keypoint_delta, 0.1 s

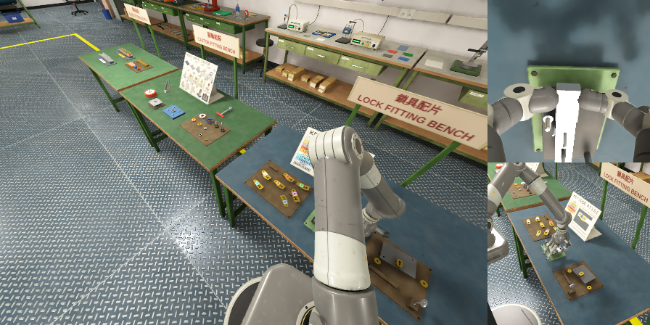R 483 854 281, -9 99 -4, -67 -9 -73, 18, tips 0 -22 157, 30 95 176, 0 19 159, -30 95 176. Base. Camera 902, 0 77 64, 100 0 0

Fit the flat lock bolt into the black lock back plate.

R493505493503497502523503524t500516491i500500500m500474484r500500500 B500500500
